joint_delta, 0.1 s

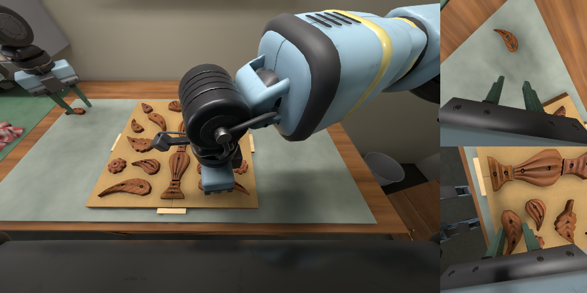R joints 139 12 -95 119 -78 81 8, 349 9 69, 0 0 -100, 99 13 0, 36. L joints 127 55 -87 70 90 -97 56, 597 456 74, -1 -1 -100, 65 -76 0, 40. Torso joints 299. Base. Head 0 55. Camera 219 0 388, 57 0 -82, 0 -100 0

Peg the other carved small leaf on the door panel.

R495491499496495498487490 L493456507368478505609500 B500500500
